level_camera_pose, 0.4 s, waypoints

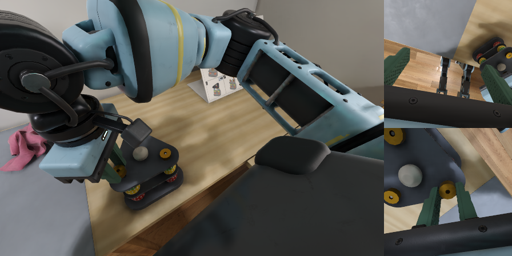R -147 267 130, 0 100 0, 2 0 -100, 24. L -375 45 101, 0 100 0, 79 0 62, 110. Base. Head -38 48. Camera 433, 0 75 67, 100 0 0
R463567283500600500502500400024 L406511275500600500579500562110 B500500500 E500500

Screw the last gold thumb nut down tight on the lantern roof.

R464568283500600500502500400000
